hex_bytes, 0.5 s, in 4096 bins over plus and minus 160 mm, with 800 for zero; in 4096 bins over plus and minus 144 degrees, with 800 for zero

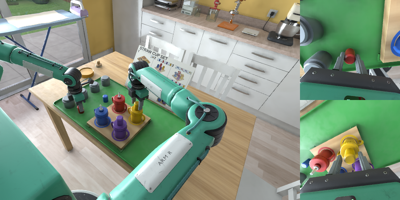R -8 575 591, 0 100 0, 63 0 -78, 48. L -330 679 640, 0 100 -1, 59 -1 -80, 31. Base. Camera 721, 7 67 74, 99 -10 0

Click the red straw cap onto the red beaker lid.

8087FC6B08008008009148958546D5800800800D9F800800800
